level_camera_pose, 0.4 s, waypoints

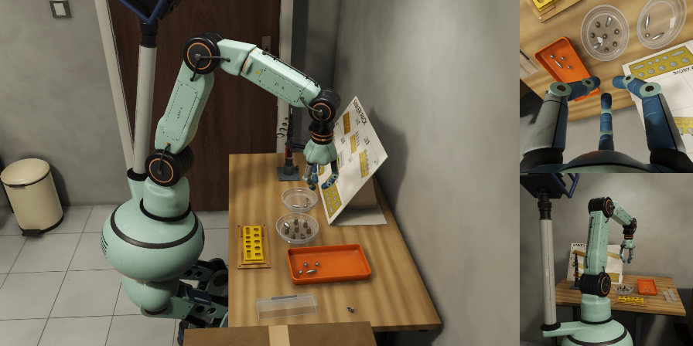R 172 783 1093, 0 100 2, 75 -1 66, 22, tips 0 -19 146, 17 9 147, -17 9 146. Base. Camera 987, 0 56 83, 100 0 0
R543696523500600502575499566022t500500500i500500500m500500500 B500500500

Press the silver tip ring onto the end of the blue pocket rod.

R552708490500600500588499548022
